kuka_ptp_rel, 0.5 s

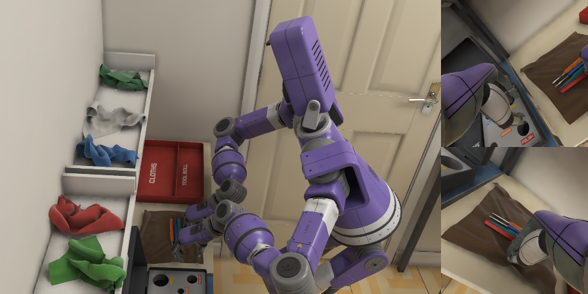R joints 83 21 -95 115 11 -92 94, 423 25 18, 5 0 -100, 100 2 5, 0, tips 14 38 125, 20 50 125, 4 49 126, -13 49 122. L joints 92 69 -84 136 33 -69 72, 436 198 113, 0 0 -100, -100 7 0, 30, tips 16 -24 125, 21 -69 125, 4 -69 125, -13 -70 122. Torso joints 376. Base. Camera 472 1266 1305, -7 -80 -59, -100 1 9

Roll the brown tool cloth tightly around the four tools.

R: PTP_REL {A1 -0.56, A2 0.31, A3 0.06, A4 0.86, A5 -0.46, A6 -0.54, A7 0.71}
R: GRIP(30.7)
R: SET_thumb({thumb_x -1.3, thumb_y -23.1, thumb_z 3.2})
R: SET_index({index_x 0.3, index_y 21.7, index_z 1.0})
R: SET_middle({middle_x 0.0, middle_y 17.6, middle_z -0.2})
R: SET_ring({ring_x 0.0, ring_y 16.3, ring_z 0.0})
